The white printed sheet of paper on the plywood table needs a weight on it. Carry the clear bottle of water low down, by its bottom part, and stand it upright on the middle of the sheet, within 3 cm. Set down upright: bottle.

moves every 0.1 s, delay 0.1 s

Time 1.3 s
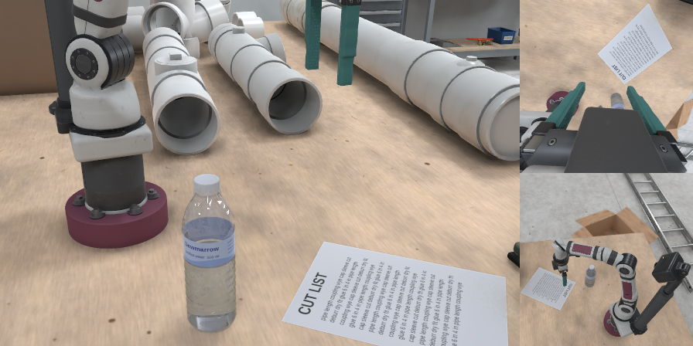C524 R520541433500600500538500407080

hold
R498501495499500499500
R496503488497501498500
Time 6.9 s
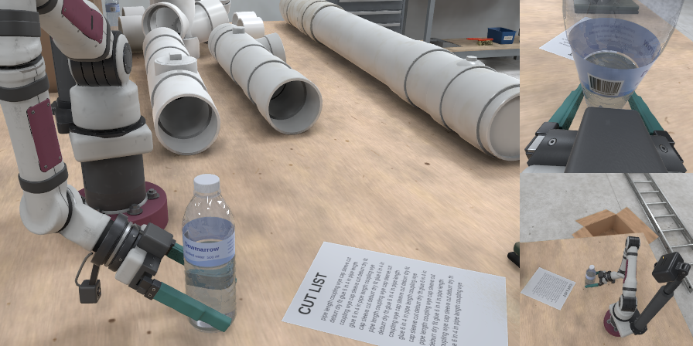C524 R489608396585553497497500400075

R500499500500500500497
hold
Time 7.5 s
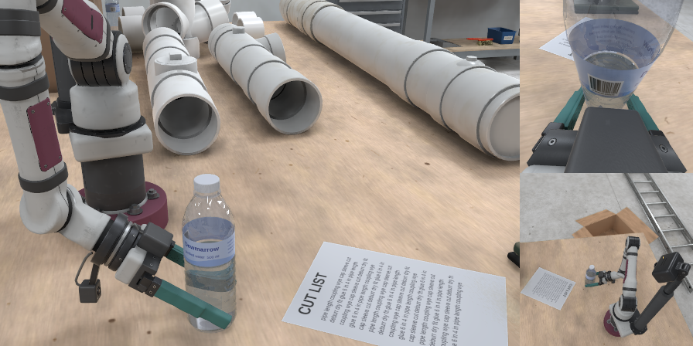C524 R489608396585553497497500400066

R500500500500500500497
hold
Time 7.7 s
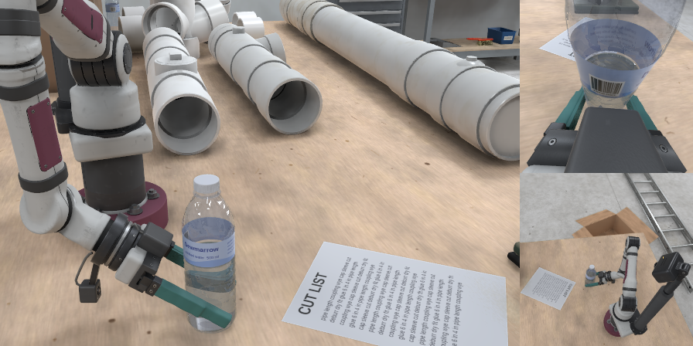C524 R489608396585553497497500400063

hold
R500500500500500500497
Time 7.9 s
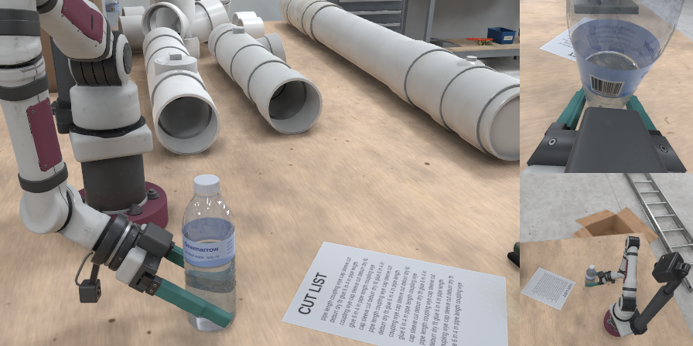C524 R489608396585553497497500400061

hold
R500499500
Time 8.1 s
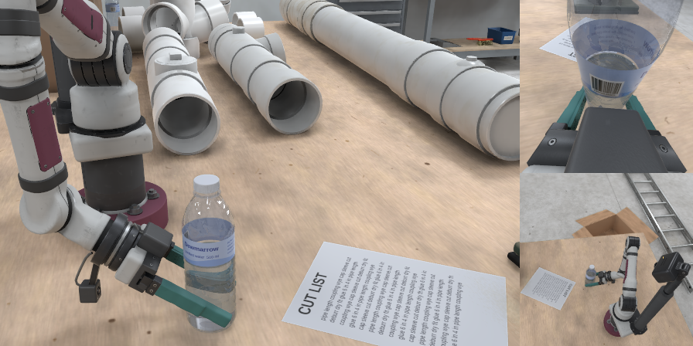C524 R489608396585553497497500400060

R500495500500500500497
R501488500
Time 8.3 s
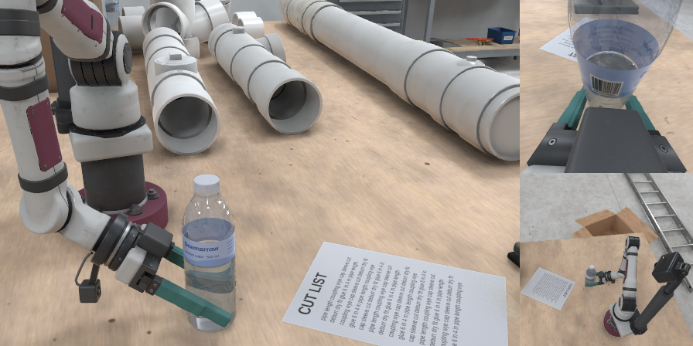C524 R488608396585553497497500400059

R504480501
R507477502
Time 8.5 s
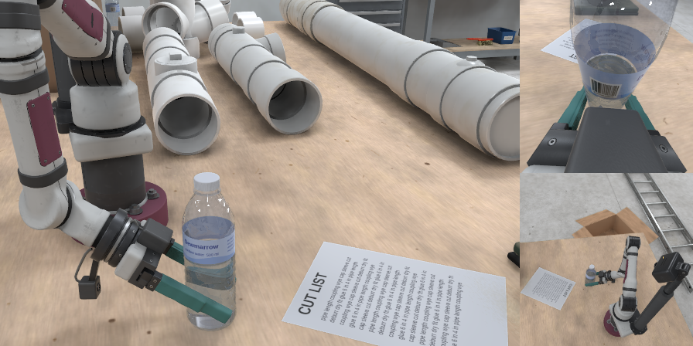C524 R489605396585553497497500400059

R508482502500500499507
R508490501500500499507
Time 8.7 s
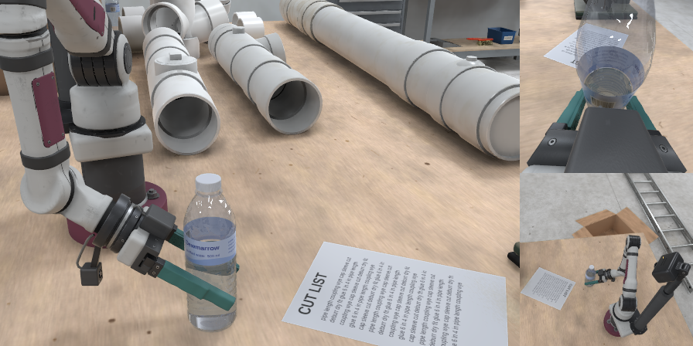C524 R490600397584554497497500400061

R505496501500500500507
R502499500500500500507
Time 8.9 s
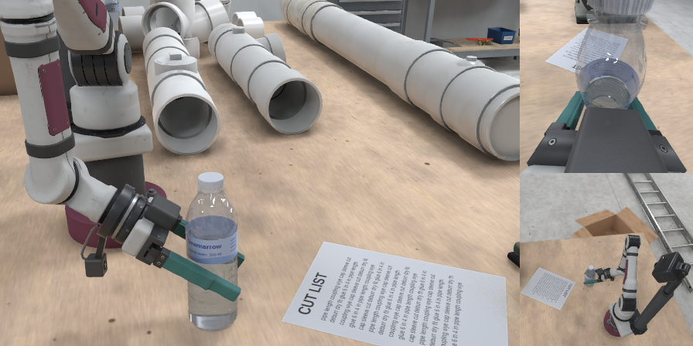C524 R492598397585553497497500400062

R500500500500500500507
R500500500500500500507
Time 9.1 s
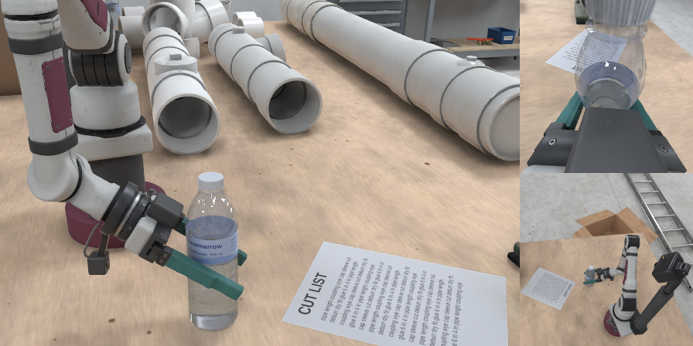C524 R492598397585553497497500400063

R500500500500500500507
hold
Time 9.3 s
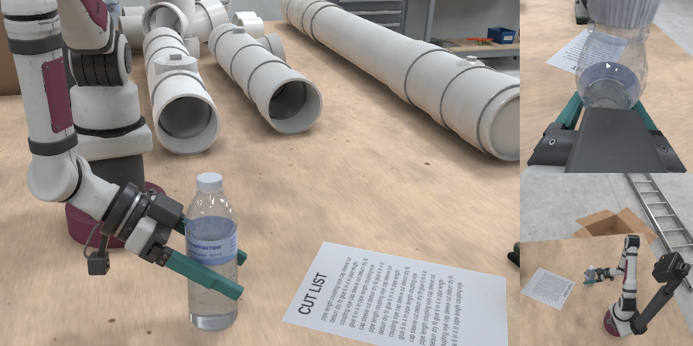C524 R492598397585553497497500400063

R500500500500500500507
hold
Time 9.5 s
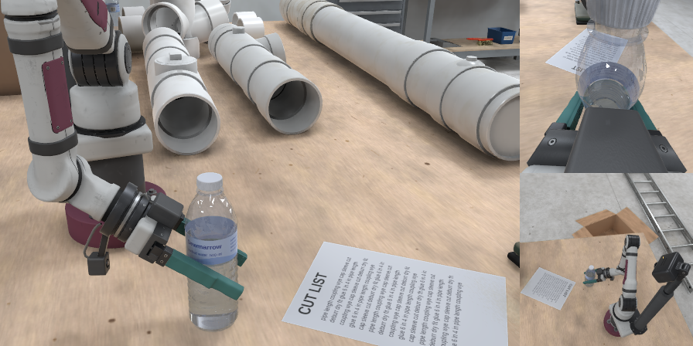C524 R492598397585553497497500400062

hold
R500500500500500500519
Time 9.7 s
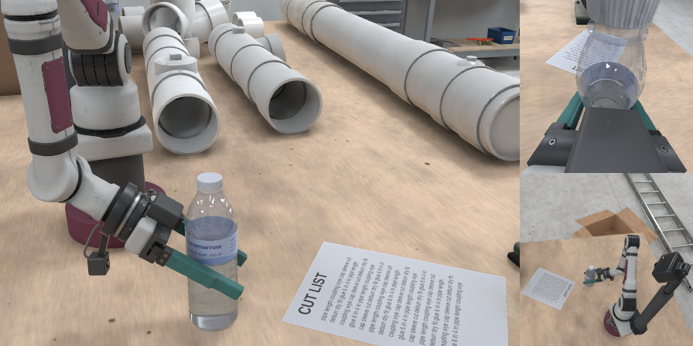C524 R492598397585553497497500400061

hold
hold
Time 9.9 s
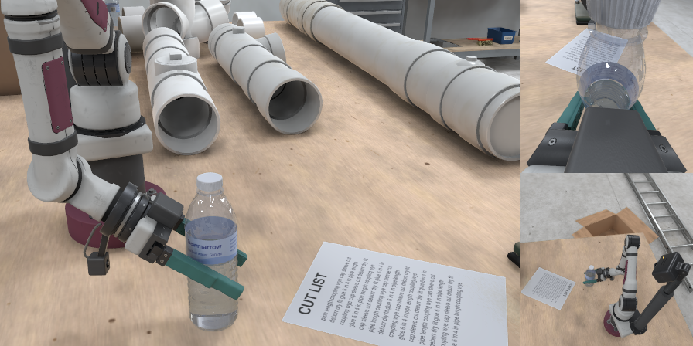C524 R492598397585553497497500400060

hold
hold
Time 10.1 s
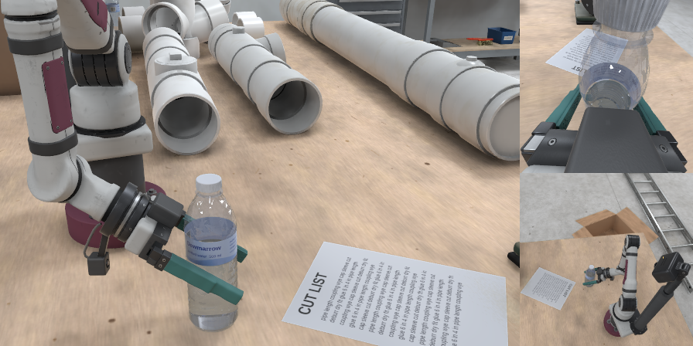C524 R492598397585553497497500400080

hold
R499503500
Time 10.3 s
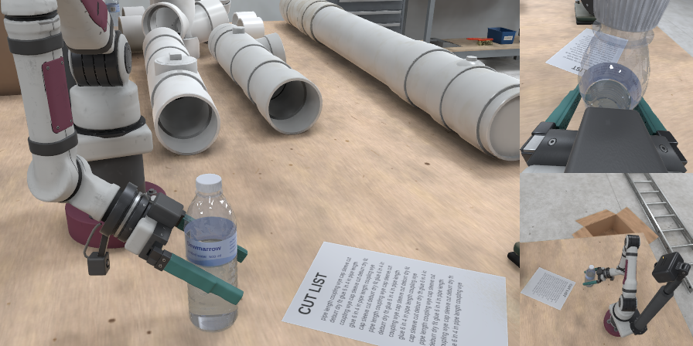C524 R492598397585553497497500400080

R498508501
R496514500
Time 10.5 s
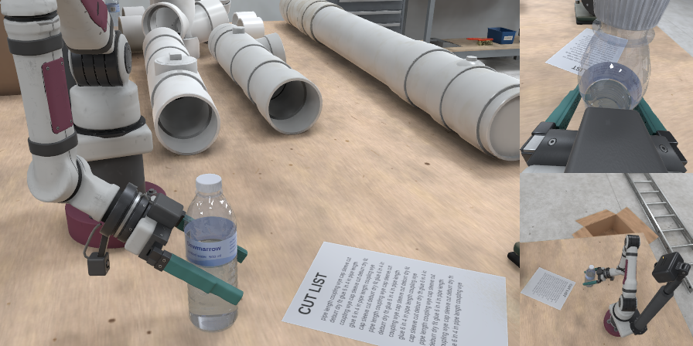C524 R492598397585553497497500400080

R494520500
R494520500
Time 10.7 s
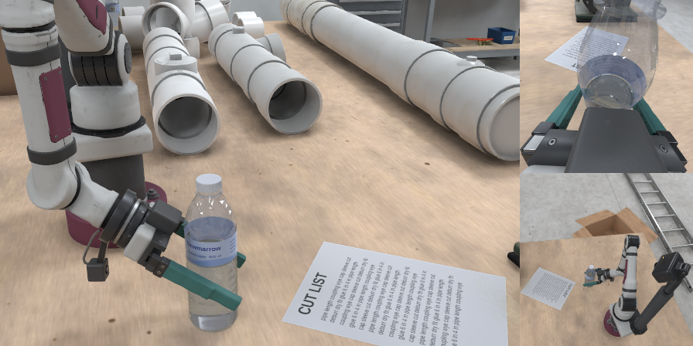C524 R491601397585553497497500400080

R496515500
R497508500
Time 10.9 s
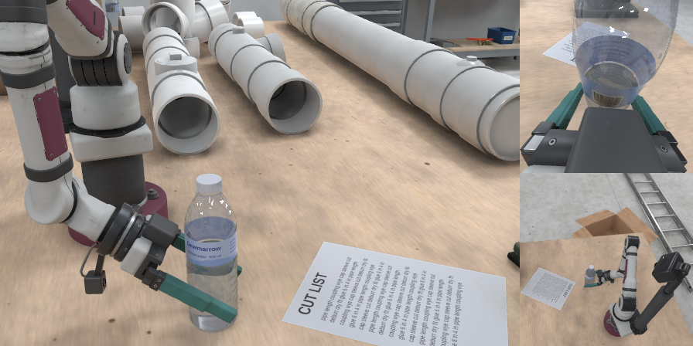C524 R490606397585553497497500400080

R498503500
R500501500
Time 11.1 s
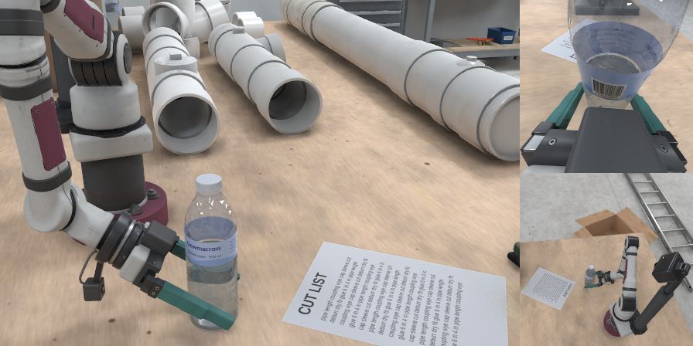C524 R489608397585553497497500400080

hold
hold
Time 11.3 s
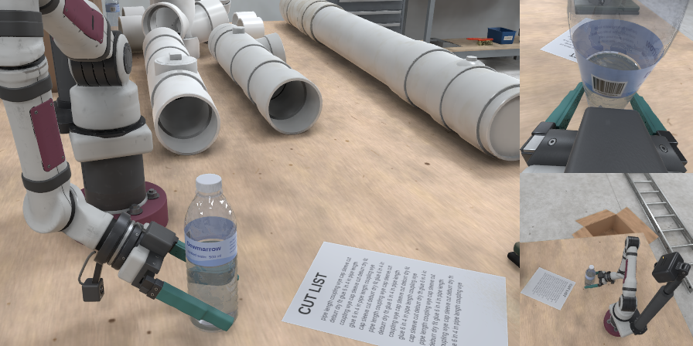C524 R489608397585553497497500400080

R500500500500500500497
hold
hold
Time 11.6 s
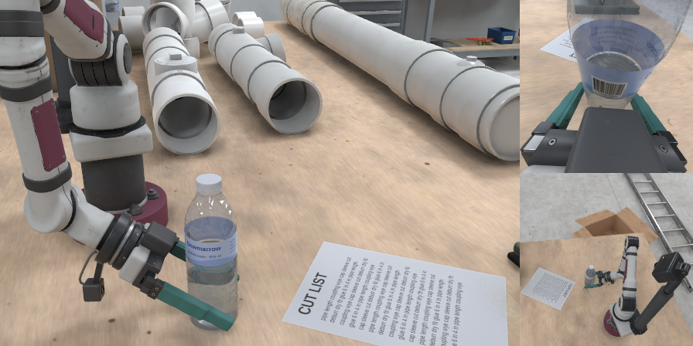C524 R489608397585553497497500400080

hold
R500500500500500500497
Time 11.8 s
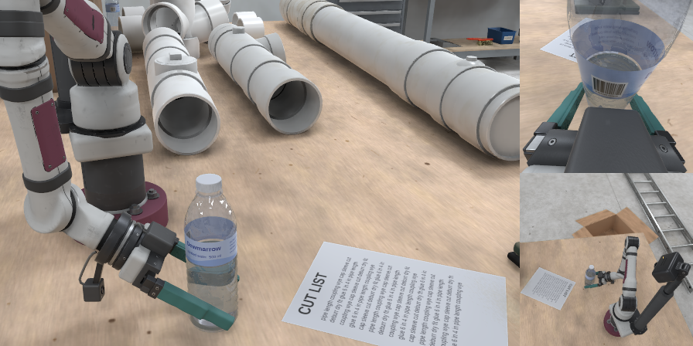C524 R489608397585553497497500400077

hold
R500500500500500500497
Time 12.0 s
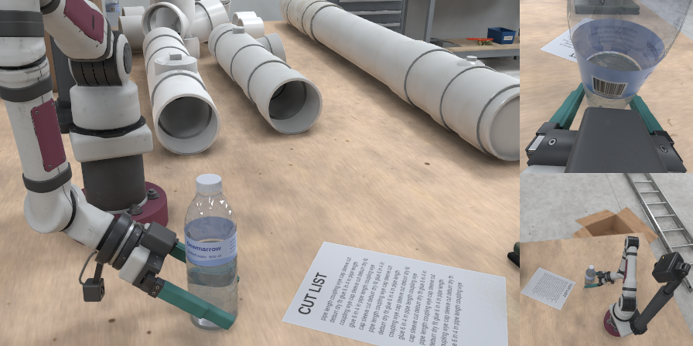C524 R489608397585553497497500400074

hold
R500500500500500500497
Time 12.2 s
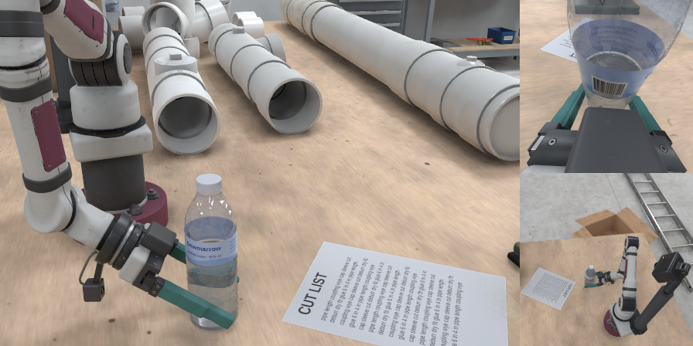C524 R489608397585553497497500400071

hold
R500500500500500500497
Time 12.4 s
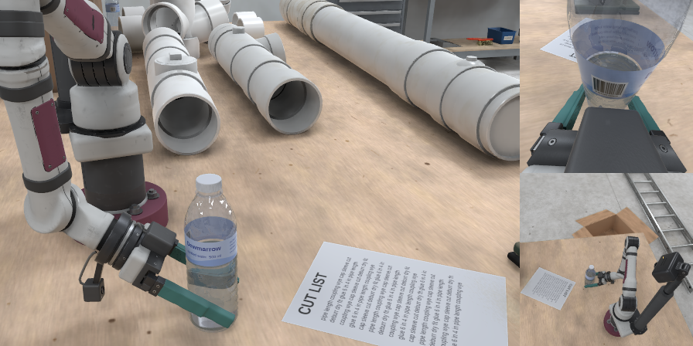C524 R489608397585553497497500400068

hold
R500500500500500500497
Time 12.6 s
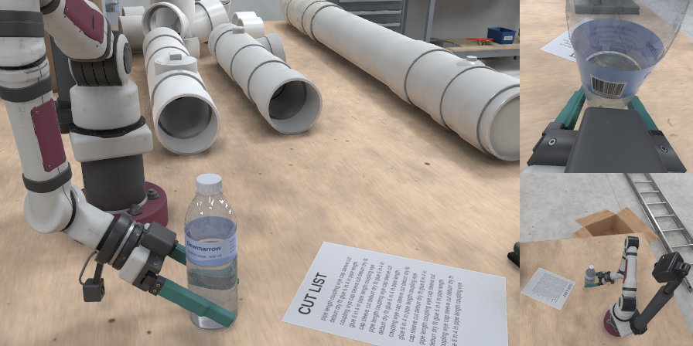C524 R489608397585553497497500400065

hold
R500500500500500500497
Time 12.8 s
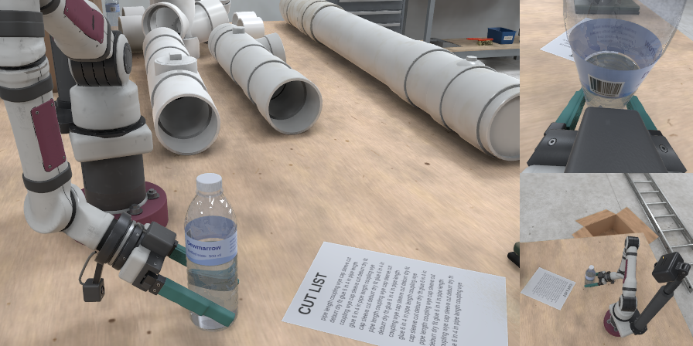C524 R489608397585553497497500400063

hold
R500500500500500500497
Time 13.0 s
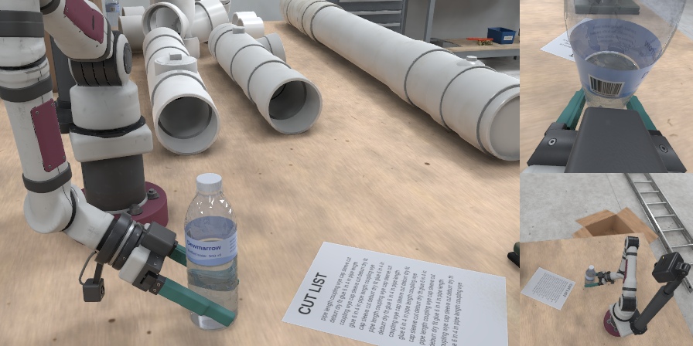C524 R489608397585553497497500400061

hold
R500500500500500500497
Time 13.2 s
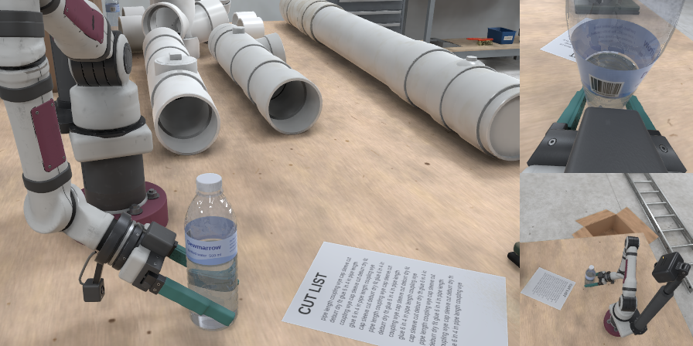C524 R489608397585553497497500400060

hold
hold
